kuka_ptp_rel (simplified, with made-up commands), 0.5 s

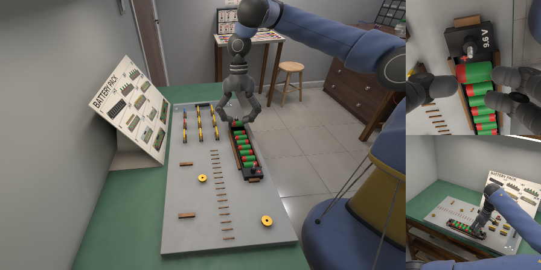R joints 15 100 2 127 -83 23 -8, 511 -522 898, 13 22 -97, -74 67 5, 31, tips 0 -28 159, 15 28 161, -15 23 159. Torso joints 470. Base. Camera 930 -92 1332, -40 -66 -64, -83 55 -5

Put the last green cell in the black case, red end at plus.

PTP_REL {A1 0.92, A2 -0.10, A3 -0.84, A4 0.08, A5 -0.16, A6 -0.03, A7 -0.10}
GRIP(15.8)
